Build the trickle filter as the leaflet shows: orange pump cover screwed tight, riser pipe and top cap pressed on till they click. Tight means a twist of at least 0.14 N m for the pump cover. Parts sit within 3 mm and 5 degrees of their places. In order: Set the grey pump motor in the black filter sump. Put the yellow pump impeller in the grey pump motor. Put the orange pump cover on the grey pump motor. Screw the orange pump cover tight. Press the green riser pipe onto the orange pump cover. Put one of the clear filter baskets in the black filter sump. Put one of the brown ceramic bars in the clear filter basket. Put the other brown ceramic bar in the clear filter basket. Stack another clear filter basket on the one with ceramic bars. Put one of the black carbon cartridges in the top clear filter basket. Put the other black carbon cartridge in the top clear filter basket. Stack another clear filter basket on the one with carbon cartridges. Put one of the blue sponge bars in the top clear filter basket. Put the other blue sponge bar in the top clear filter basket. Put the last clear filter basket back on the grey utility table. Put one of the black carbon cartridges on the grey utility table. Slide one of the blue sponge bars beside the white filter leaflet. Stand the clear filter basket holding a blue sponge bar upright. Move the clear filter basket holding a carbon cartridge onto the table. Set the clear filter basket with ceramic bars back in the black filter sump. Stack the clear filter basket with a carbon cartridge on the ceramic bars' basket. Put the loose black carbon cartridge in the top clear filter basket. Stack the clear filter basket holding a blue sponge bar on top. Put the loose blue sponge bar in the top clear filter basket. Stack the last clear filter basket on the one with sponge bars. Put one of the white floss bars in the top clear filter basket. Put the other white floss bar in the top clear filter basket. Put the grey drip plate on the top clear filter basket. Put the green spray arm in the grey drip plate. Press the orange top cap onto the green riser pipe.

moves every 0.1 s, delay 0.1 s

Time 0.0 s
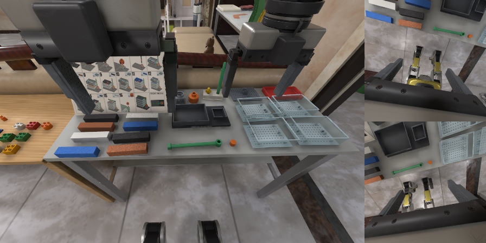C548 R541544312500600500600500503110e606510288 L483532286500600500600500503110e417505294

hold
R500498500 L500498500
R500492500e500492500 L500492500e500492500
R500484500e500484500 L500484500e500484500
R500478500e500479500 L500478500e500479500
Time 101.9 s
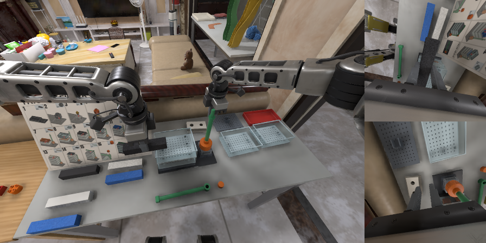C548 R536607351500600500521500402022e585531302 L475591310500600500480500598028e406525292

R545511477 L538502533
R542510471 L532505527
R537509466 L522508519
R534508463500499499500 L510512510
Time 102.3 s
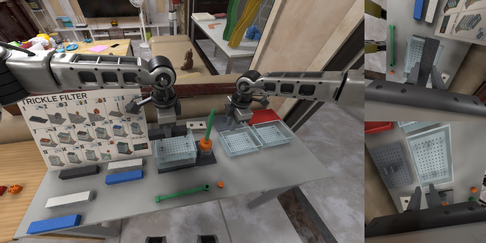C548 R556611342500600500522500402022e603532292 L491592323499600500480500598028e423527300

R530510465 L502511504
R524512471 L500506501
R516514480
R507514491
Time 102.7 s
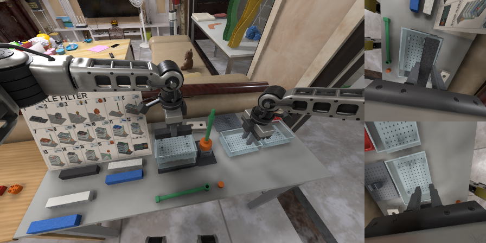C548 R569616328500600501523501403022e616532280 L494596326500600500480500598028e427529302

R502511498
hold
hold
R500500500
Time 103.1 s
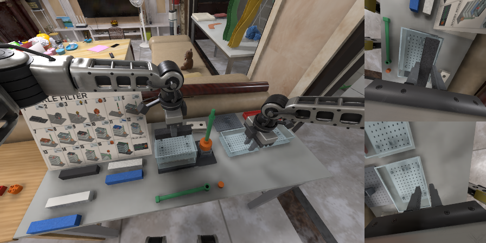C548 R571620325500600500523500403022e617534278 L494596326500600500480500598028e427529301

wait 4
L500505501
L500510501
L500517500
L500521500
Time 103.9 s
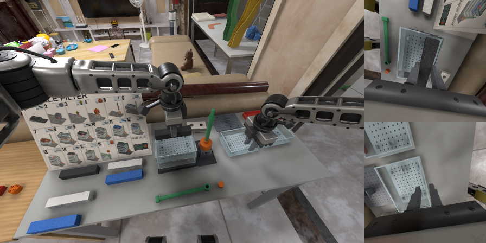C548 R571620325500600500523500403022e617534279 L494598326500600500480500598028e427530302

L500521500
L500517500
L500512500
L500509500
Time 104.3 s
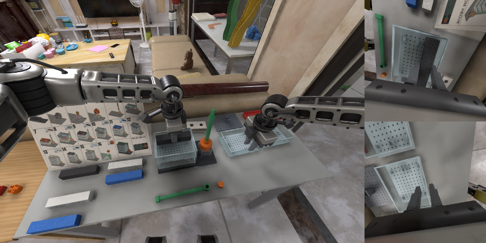C548 R571620325500600500523500403022e617534279 L494607326500600500480500598028e428535301

L500508499
L500506500
L500503500
hold
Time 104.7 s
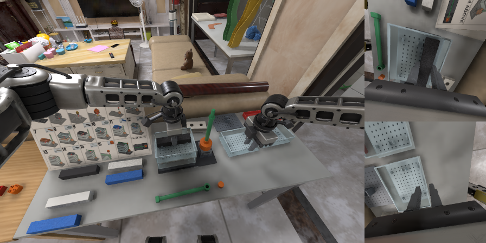C548 R571620325500600500523500403022e617534279 L494610326500600500481500598028e429536301

hold
L500501500
L500500500500500500514
hold
L499499501500500500493
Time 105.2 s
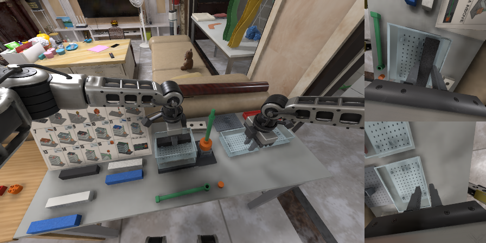C548 R571620325500600500523500403022e617534279 L494610326500600500481500598042e429536301

L499493501
L499486501
L499476499
L496471498e492481499
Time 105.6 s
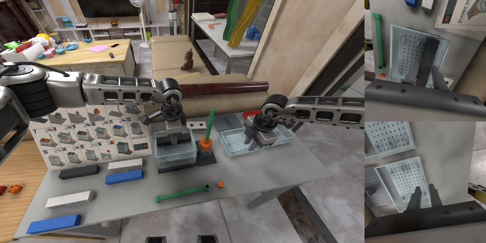C548 R571620325500600500523500403022e617534278 L493607326500600500481500598035e428535301

L483479496
L470493493500500500504
L458503490
L452507488
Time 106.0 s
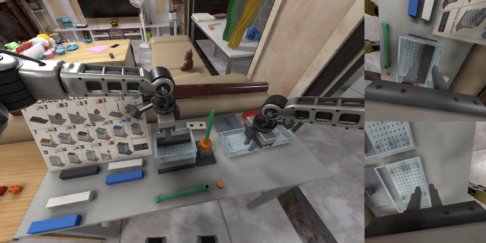C548 R571621325500600500523500403022e616534279 L487599325500600501481499598039e420530299

L449508486
L448508486
L448508487
L449508487
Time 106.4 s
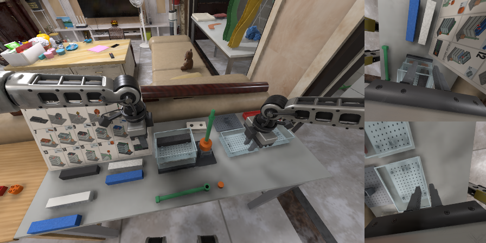C548 R571621325500600500523500403022e616534279 L465602319500600501481499598039e401530289

L449508486
L448508487
L448508487e473496462
L449508487e476498460
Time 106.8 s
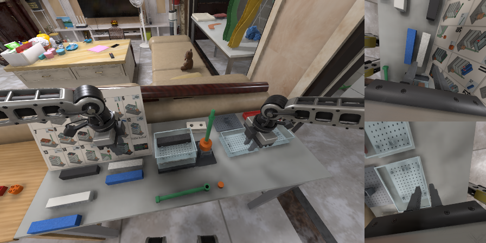C548 R571621325500600500523500403022e616534279 L443606313500600501481499598039e386531272

L449508487e479501459
L448508487e483499461
L448508487e487499463
L450508487
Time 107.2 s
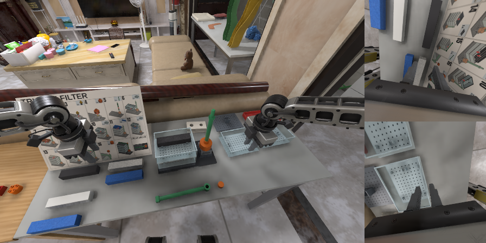C548 R571620325500600500523500403022e617534279 L420609307500600501481499598039e377530255

L457509489
L466512492
L480521495
L492529498
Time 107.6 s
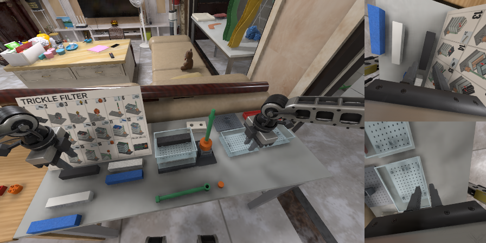C548 R571620325500600500523500403022e617534279 L402613303500600501481499598039e373530242

L498526500
L500518500
L500508500500500500500
hold
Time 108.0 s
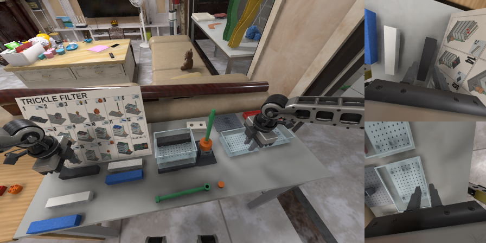C548 R571620325500600500523500403022e617534278 L399623302500600500481500598039e374532245

hold
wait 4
L501504501
L501509501
L500514500
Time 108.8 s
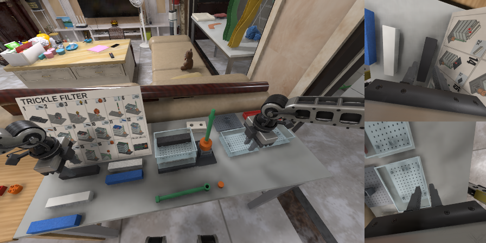C548 R571620325500600500523500403022e617534279 L400624302500600500481500598039e374532246

L499516500
L500514500
L500509500
hold
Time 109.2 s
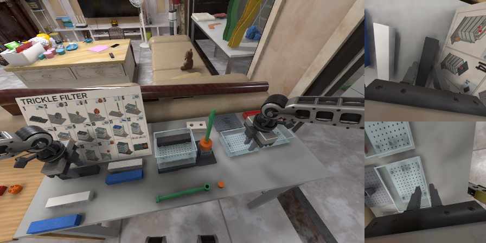C548 R571620325500600500523500403022e617534279 L400631302500600500481500598039e375534249

L500501500
L500500500500500500461
hold
hold
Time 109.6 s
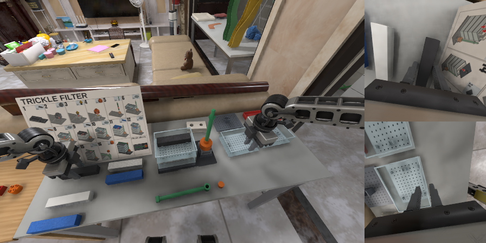C548 R571620325500600500523500403022e617534279 L400632302500600500481500598039e375534249

hold
L500499500
L500495500
L500489500
L501481500
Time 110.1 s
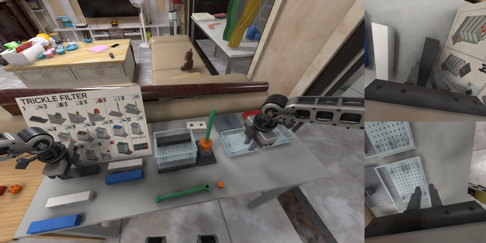C548 R571620325500600500523500403022e617534279 L400631302500600500481500598028e375534249

L500476500
L500479500
L500486500
L500493500
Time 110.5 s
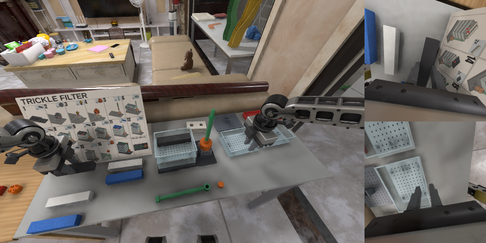C548 R571620325500600500523500403022e617534279 L400622302500600500481500598028e374532245

hold
hold
L500500500
L501499500
L505496501
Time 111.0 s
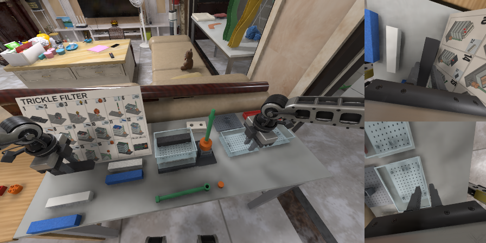C548 R571620325500600500523500403022e617534279 L400620302500600500481500598028e374532244

L511492502
L522484503
L532477504
L539472505e504494518
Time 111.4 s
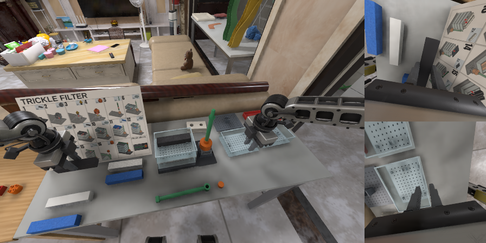C548 R571620325500600500523500403022e617534279 L407615303500600500481500598028e374531245

L543471506
L546472506
L549476506
L550481506
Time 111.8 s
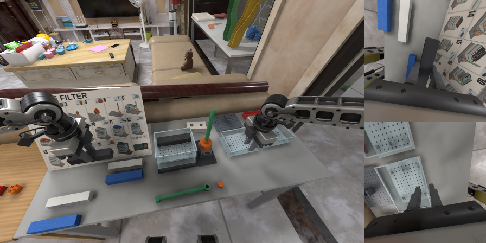C548 R571620325501600500523500403022e617534279 L425603306500600500481500598028e376529254

L551485506
L553488507e526495542
L554491507e530494543
L553494507e534495541
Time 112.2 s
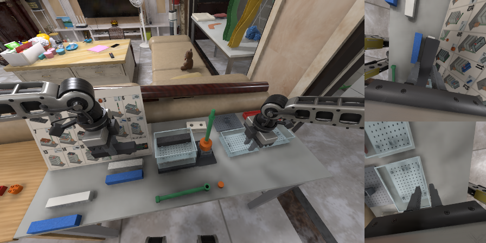C548 R571620325500600500523500403022e617534279 L448597309500600500481500598028e385527271

L553495507
L553494507
L554493507
L554494507
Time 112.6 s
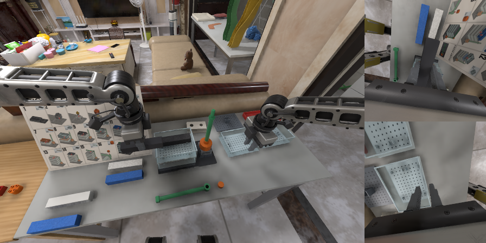C548 R571620325501600500523500403022e616534279 L471595312500600500481500598028e401526289

L552495506
L545497505
L536501505
L521507503
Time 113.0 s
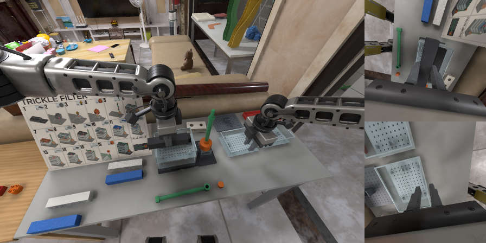C548 R571620325501600500523500403022e616534279 L492593314500600500481500598028e420527299

L508511501
L501508500
Le501497501
hold
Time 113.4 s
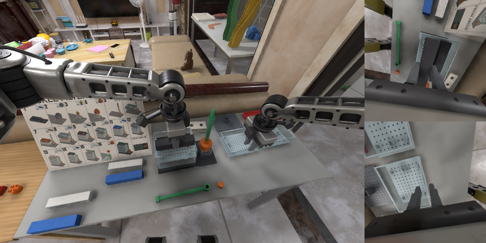C548 R571620325500600500523500403022e617534279 L496597315500600500481500598028e426529301

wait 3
L500500500
hold
hold
L500505500
L500510501
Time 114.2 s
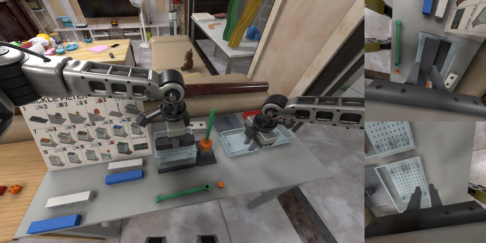C548 R571620325500600500523500403022e617534279 L496596315500600500481500598028e426528301

L500517501
R500501500 L500520500
R500505500 L500520500
R500509500 L500517500
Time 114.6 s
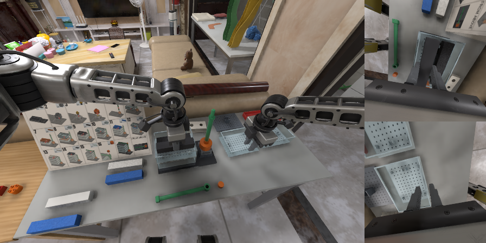C548 R571620325500600500523500403022e617534279 L496603315500600500481500598028e427531301

R501515500e497504503 L500513500
R501519499e496506504 L500509500
R500516499e497505503 L500507500
R500510500e498503502 L500506500
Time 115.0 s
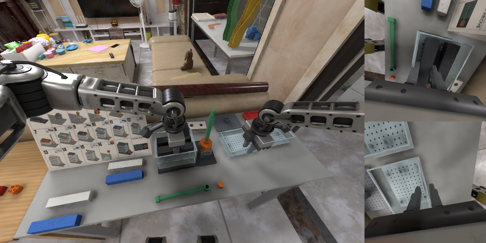C548 R572626325501600500523500403022e615536280 L496609315500600500481500598028e428535301

L500504500
R500501500
hold
R500501500500500501478
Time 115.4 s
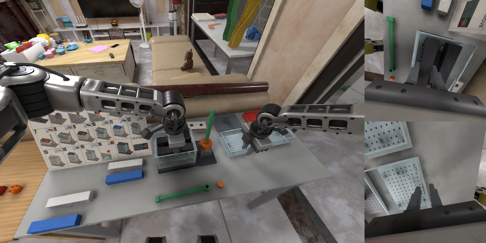C548 R572629325501600500523500403022e614537281 L496610315500600500481500598028e428535301

hold
R500500501500500500500
hold
R500499500
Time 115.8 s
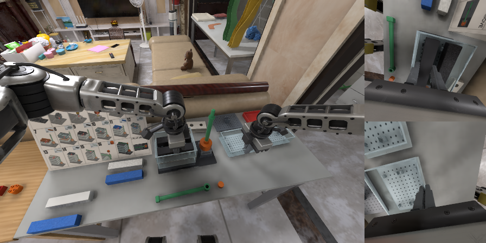C548 R571629325500600500523500403003e615537281 L496610315500600500481500598028e428535301

R500496500
R500491500
R500482501
R500475501
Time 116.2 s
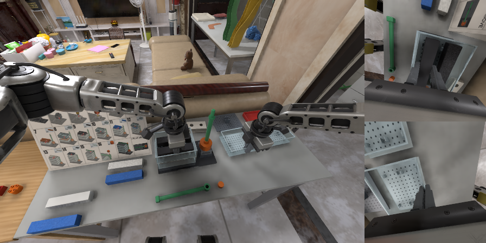C548 R571626325500600500523500403003e615536280 L496610315500600500481500598028e428535301

R500471500
R500473500
R500480500
R500488500
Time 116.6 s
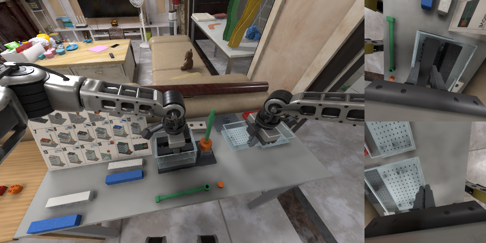C548 R571615325500600500523500403003e618532278 L496610315500600500481500598028e428535301

R500494501
hold
R500500500
hold
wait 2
